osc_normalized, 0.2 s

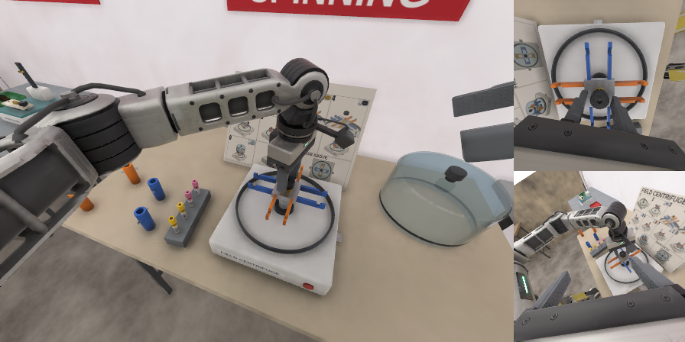R 271 -187 401, 45 71 -54, 77 -62 -16, 110. L 437 -78 159, 0 0 -100, -80 60 0, 42. Base. Head -1 44. Camera 122 -2 486, 72 -2 -69, -2 -100 0

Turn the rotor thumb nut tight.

[0.000, 0.000, 0.000, 0.000, 0.000, 0.000, -1.00, 0.001, 0.001, 0.004, 0.000, 0.001, 0.653, 0.23, 0.000, 0.000, 0.000, 0.000, 0.000]
